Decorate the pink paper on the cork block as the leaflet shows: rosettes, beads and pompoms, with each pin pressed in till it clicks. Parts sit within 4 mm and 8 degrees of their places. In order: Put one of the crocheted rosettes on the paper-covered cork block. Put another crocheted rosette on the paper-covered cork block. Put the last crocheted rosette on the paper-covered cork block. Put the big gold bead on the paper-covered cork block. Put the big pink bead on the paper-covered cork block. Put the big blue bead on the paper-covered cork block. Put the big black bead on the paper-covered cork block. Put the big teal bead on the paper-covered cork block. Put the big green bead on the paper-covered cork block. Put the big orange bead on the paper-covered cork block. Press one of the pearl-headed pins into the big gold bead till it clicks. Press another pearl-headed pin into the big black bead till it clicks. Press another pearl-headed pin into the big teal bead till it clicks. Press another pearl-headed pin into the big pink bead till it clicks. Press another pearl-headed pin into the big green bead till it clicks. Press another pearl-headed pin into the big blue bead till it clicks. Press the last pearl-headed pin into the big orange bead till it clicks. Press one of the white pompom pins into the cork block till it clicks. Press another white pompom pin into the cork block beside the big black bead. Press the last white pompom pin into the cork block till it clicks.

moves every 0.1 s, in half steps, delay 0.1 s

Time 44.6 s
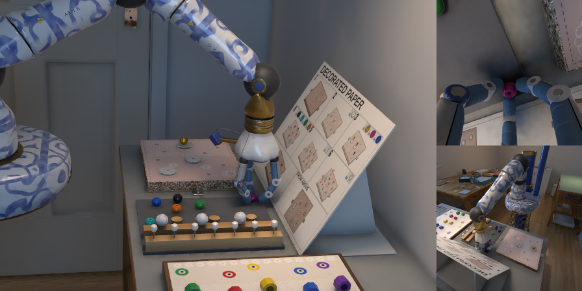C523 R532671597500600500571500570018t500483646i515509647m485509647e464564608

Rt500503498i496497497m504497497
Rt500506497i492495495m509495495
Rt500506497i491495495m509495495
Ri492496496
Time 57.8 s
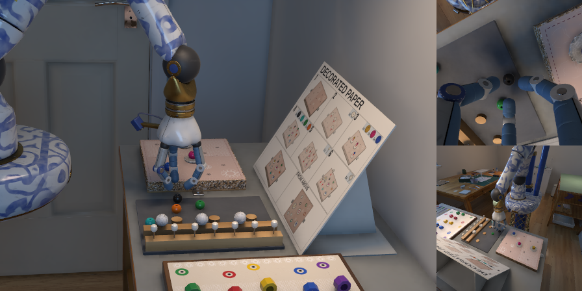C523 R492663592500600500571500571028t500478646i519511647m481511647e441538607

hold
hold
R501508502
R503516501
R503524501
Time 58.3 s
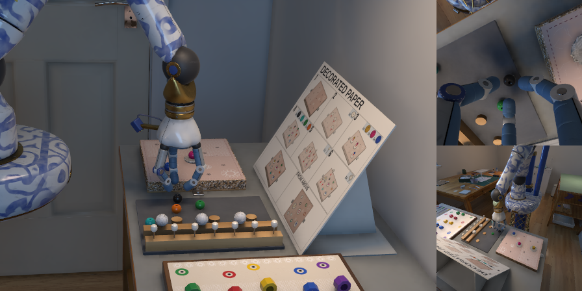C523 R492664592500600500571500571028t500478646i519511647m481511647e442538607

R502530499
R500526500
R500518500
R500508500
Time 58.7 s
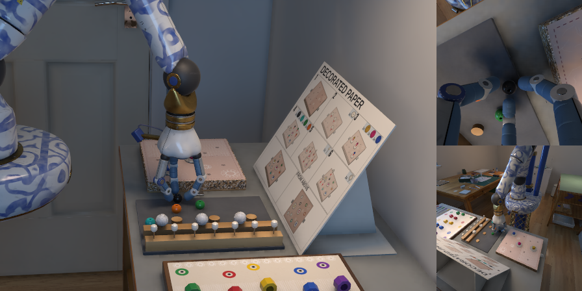C523 R492670592500600500571500571028t500478646i519511647m481511647e446541608

R500504500
hold
hold
Rt500503500i497498500m503499500
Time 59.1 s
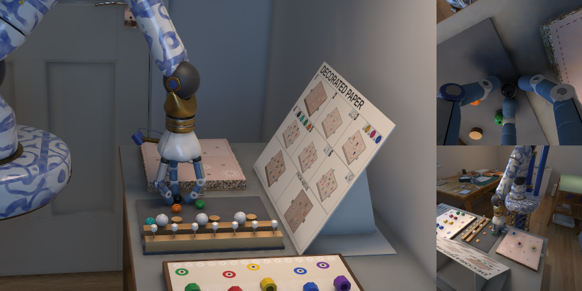C523 R492671592500600500571500571028t500478646i519511647m481511647e447542608

Rt500505500i495497500m505497500
hold
Rt500505500i495497500m505497500
Rt500505500i495497500m505497500
Rt500499500i495497500m501500500
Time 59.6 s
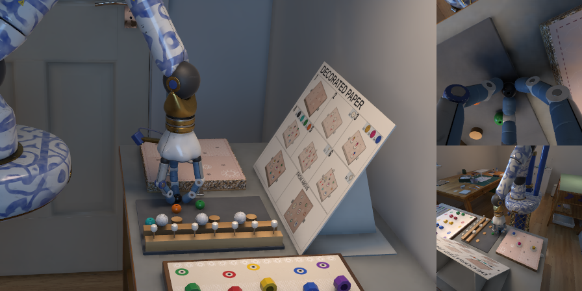C523 R492671592500600500571500571018t500483647i515508647m485509647e447542608

Rt500503498i495497497m505497497
Rt500506496i492495494m509495494
Rt500507497i493496495m509495495
Rt500505498i495498497m506496497
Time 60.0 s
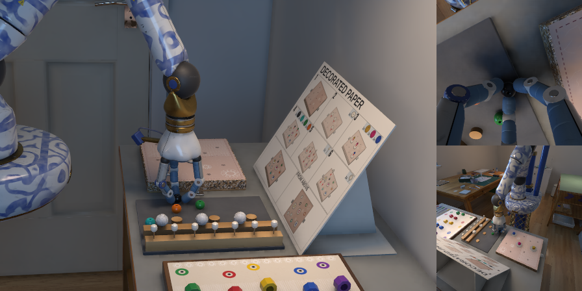C523 R492671592500600500571500571016t500483646i513507647m486508647e447542608

hold
hold
R499498498i494497497
R500488500
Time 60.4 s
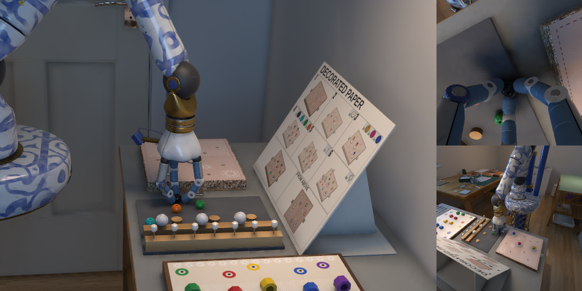C523 R492671592500600500571500571016t500483646i513507646m486508647e447542608

R499474503m507496497
R503458519t500505498
R509448538e460484524
R517456566m507495496
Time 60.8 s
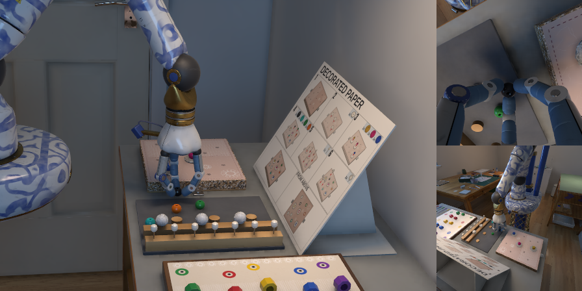C523 R493666594500600500571500571016t500483646i513507646m486508647e443539608

R522470588t500506498i493496497m508495496
R525484598i492496496m509494495
R525492598
R523498599t500506497
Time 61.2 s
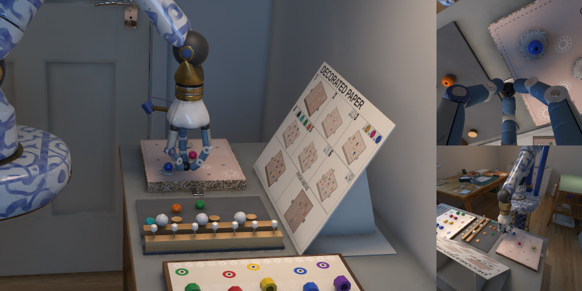C523 R497659611500600500571500571015t500484646i513507646m486508647e437540616

R524500600e495534546
R524500600e497538545
R524500596e499538541
R522500588
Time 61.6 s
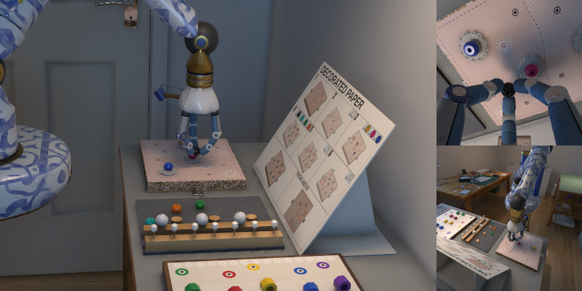C523 R502659632500600500571501571015t500484646i513507646m486508647e436547626

R520500580
R515502558
R508502536
R504502516
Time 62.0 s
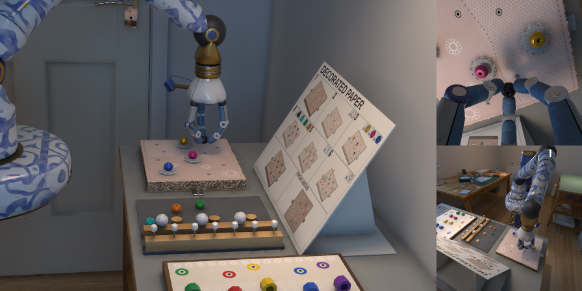C523 R505659649500600500570501571015t500484646i513507646m486508647e437555632

hold
hold
hold
R500508500
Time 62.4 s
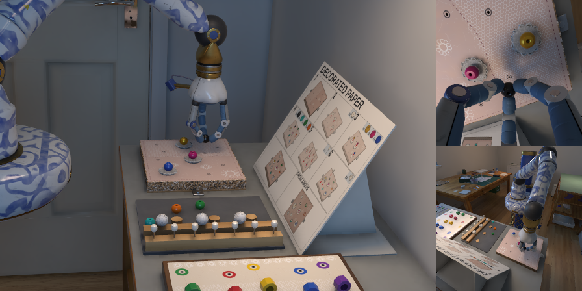C523 R506659651500600500570500571015t500484646i513507646m486508647e438556632

R501516502
R503526501
R502528499
R500524500
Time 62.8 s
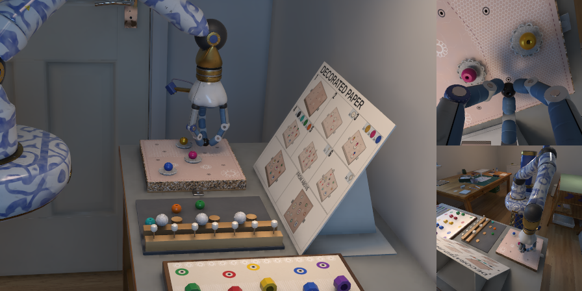C523 R506663651500600500570500571015t500484646i513507646m486508647e439557633

R498516501t500505498i495497497m506496497
R500510500t500502499i498499499m502498499
Rt500499500i501500500m499500500
Rt500498500i501501500m499501500
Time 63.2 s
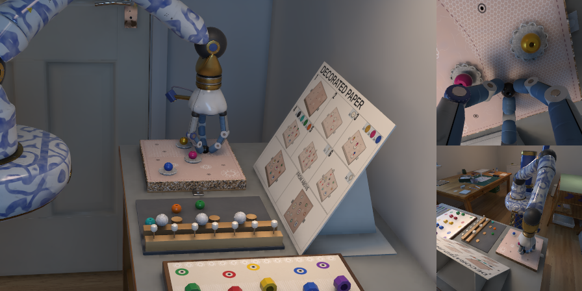C523 R506667651500600500570500571016t500483646i513507646m486508647e440559633

Rt500498500i502501500m498501500
Rt500498500i502501500m498501500
Rt500498500i502501500
Rt500499500i503502500m498501500
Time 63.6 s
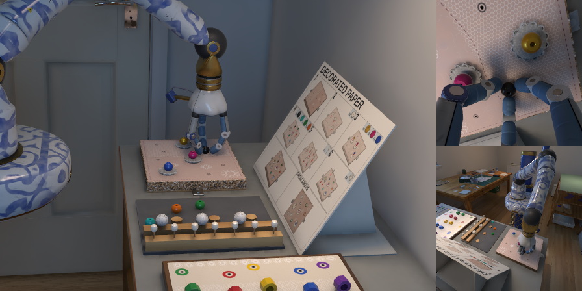C523 R506667651500600500570500571021t500480646i516509647m483509647e440559633

hold
hold
Rt500499500
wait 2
R500488500t500499500i501501500m499501499
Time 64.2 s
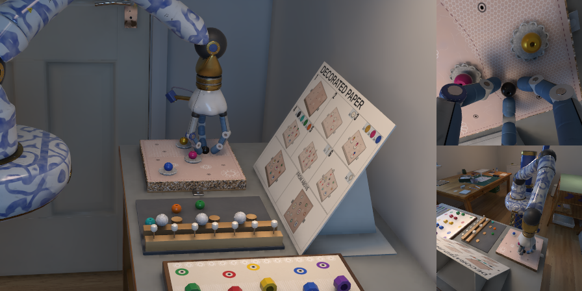C523 R506667651500600500570500571025t500479646i518510647m482510647e440559633

R498474496
R494464485m499501500
R489462467
R481474440e481460478
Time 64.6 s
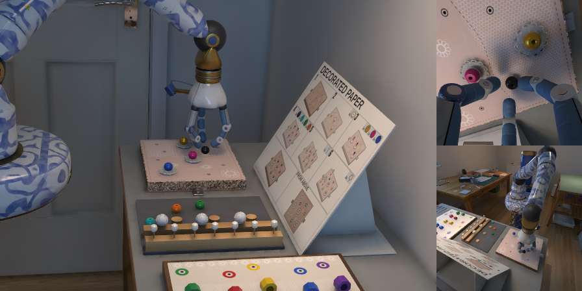C523 R505661649500600500570500571027t500478646i519511647m481511646e438556632

R473488417e486458474
R470498402498502501500e491458466
R468500399e495460462
R468500399498502501500e496464459
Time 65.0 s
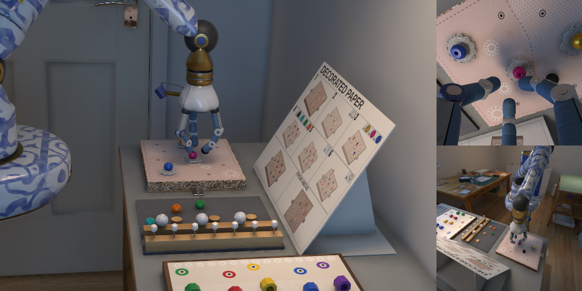C523 R500659631500600500571500570027t500478646i519511647m481511647e436547626

R469500401e500466457
R468500399e501468456
R468500399500502500500e503472455
R469500401
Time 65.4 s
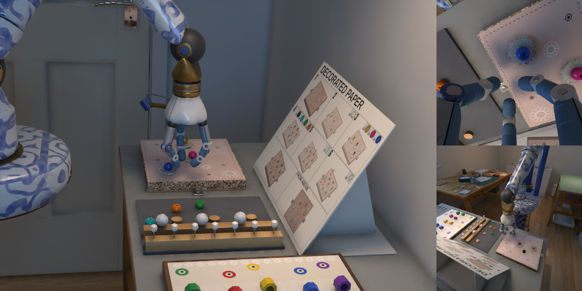C523 R494659610501600500571499570027t500478646i519511647m481511647e436539616

R469500401498502501500
R469500401
R469498401498502501500
R469498401
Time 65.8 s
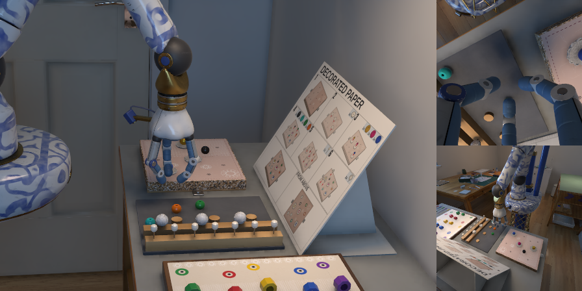C523 R488659588501600500572499569027t500478646i519511647m481511647e437534606

R469502401e512490455
R472508410e518496461
R479514427498502501500e521502466
R487520455e522508477
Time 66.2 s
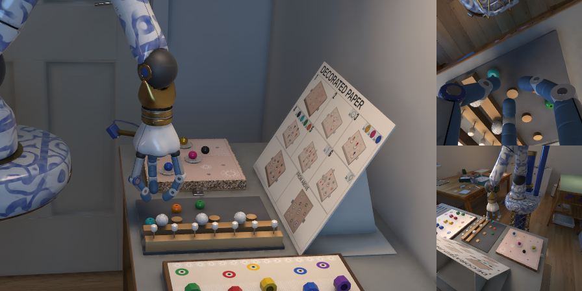C523 R482660568501600500573500568027t500478646i519511647m481511647e439531595

R493522479e521512489
R497516495e514508497
R500506500500500500500e504504500
R500500500
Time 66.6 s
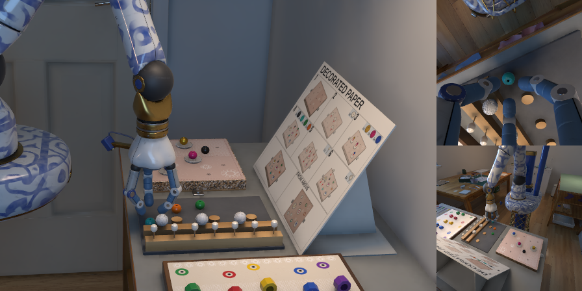C523 R480663564500600500573500568027t500478646i519511647m481511647e443533592

hold
R500500500
R499508498
R499516498
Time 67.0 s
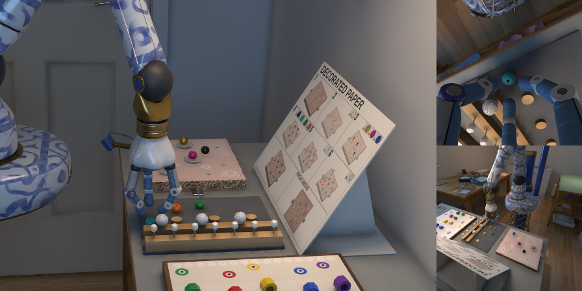C523 R480664564500600500573500568027t500478646i519511647m481511647e443533592

R499524498
R500530500
R500526500
R500518500
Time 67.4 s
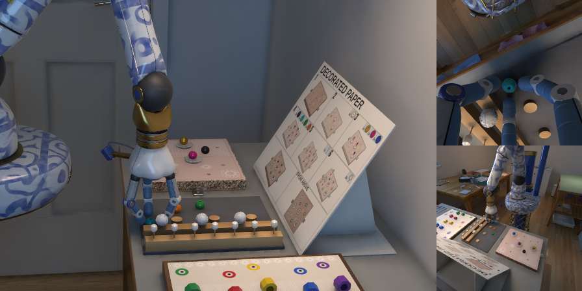C523 R480669564500600500573500568027t500478646i519511647m481511647e447536590

R500508500
hold
R500500500
Rt500502500i498499500m503498500
Rt500505500i496497500m505497500
hold
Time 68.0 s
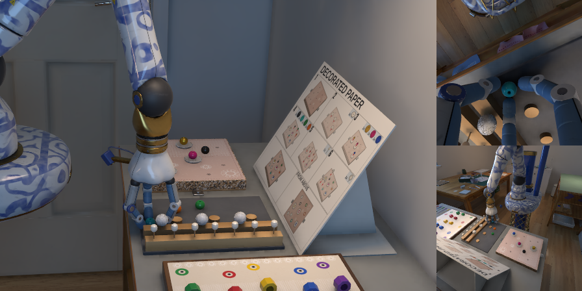C523 R480671564500600500573500568027t500479646i519511647m481511647e449537589

Rt500505500i496497500m505497500
Rt500505500i495498500m505497500
Rt500502500i498499500m503499500
Rt500502498i495498497m505497497
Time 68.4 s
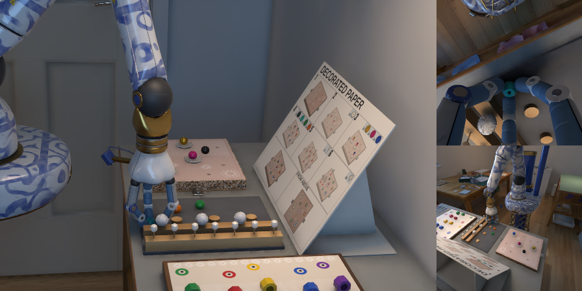C523 R480671564500600500573500568016t500484647i515508647m486508648e449537589

Rt500506497i491495495m509495495
Rt500506497m509495495
hold
Ri493496496
hold
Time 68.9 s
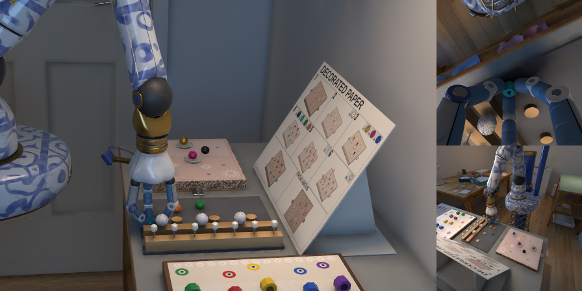C523 R480671564500600500573500568015t500484646i514508646m487507647e449537589

R500498500
R500488500
R500474504
R498458522
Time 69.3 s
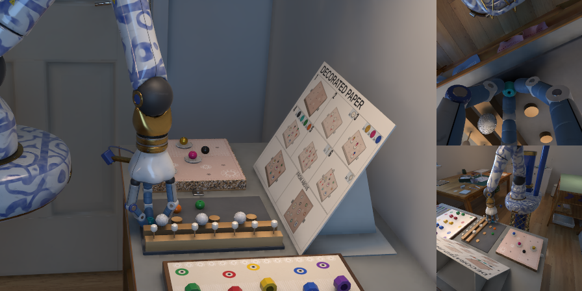C523 R480670564500600500573500568015t500484646i514508646m487507647e448536590

R499448544
R499456571
R499470591e453488552
R498486603e460498556
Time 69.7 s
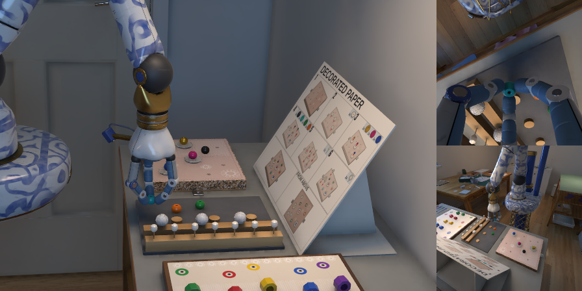C523 R480661572501600500573500568015t500484646i514508646m487507647e438531595

R499494605e467502552
R499498605e472506549
R499500605e474508548
R499500605
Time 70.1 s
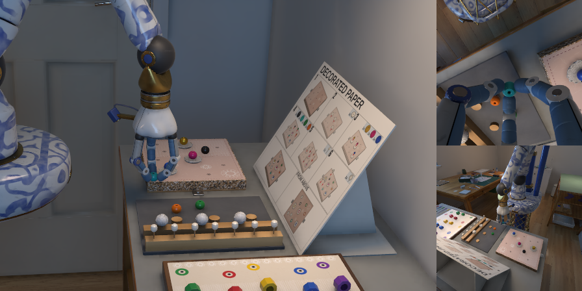C523 R480658594500600499573500568015t500484646i514508646m487507647e431531607

R499500605
R499500605
R500500602
R498500594e478520544
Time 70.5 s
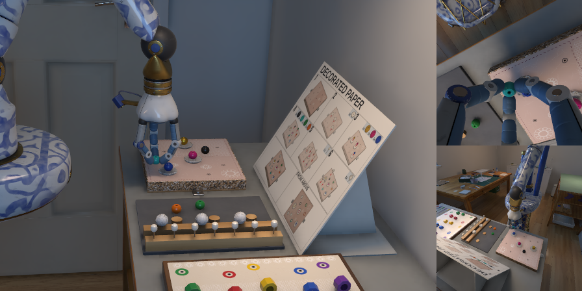C523 R479659617500600499573500568015t500484646i514508646m487507647e426534617

R498500585i493495497m508495495
R500500564
R500500538
R501500518
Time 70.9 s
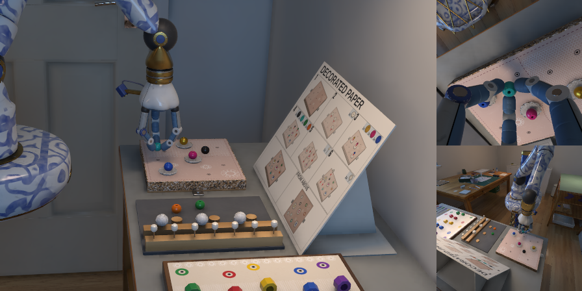C523 R479659635500600499573500568015t500484646i515507646m488507646e422539625

hold
hold
hold
R501508497
